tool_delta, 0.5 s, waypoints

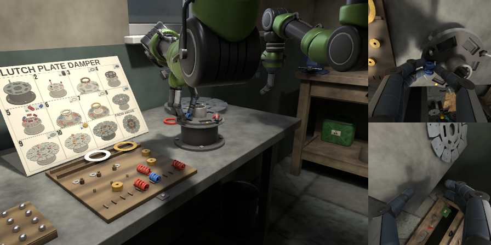R 280 199 1046, -16 79 59, -20 -61 76, 60, tips 0 -39 145, 12 38 146, -12 38 146. L 2 248 823, 9 99 6, 69 -10 72, 15, tips 0 17 145, 12 -16 147, -12 -15 147. Base. Camera 347, 0 32 95, 100 1 0

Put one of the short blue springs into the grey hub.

R500500500500500500501t500500499i500500500m500500500 L498500506500499501485t500493498i500505499m500506498 B500500500
